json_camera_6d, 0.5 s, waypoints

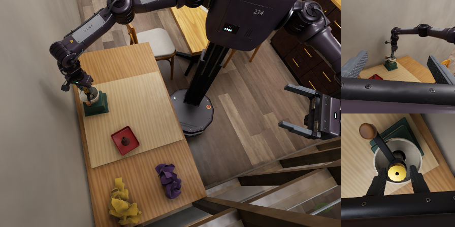R -454 -129 920, -11 39 91, -97 -24 -1, 41. L 324 -22 475, -93 -34 11, 36 -87 34, 110. Base. Camera 1852, 11 -39 -91
{"right": {"position": [-0.454, -0.129, 0.920], "rotation": [-0.215, 0.887, -0.409, -0.970, -0.241, -0.013], "gripper": 0.041}, "left": {"position": [0.324, -0.022, 0.475], "rotation": [0.017, -0.357, -0.934, 0.357, -0.870, 0.339], "gripper": 0.110}, "base": [0.000, 0.000, 0.000]}

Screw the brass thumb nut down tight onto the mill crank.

{"right": {"position": [-0.453, -0.129, 0.919], "rotation": [0.617, 0.746, -0.250, -0.779, 0.534, -0.327], "gripper": 0.041}, "left": {"position": [0.324, -0.022, 0.474], "rotation": [0.019, -0.358, -0.934, 0.357, -0.870, 0.341], "gripper": 0.110}, "base": [0.000, 0.000, 0.000]}
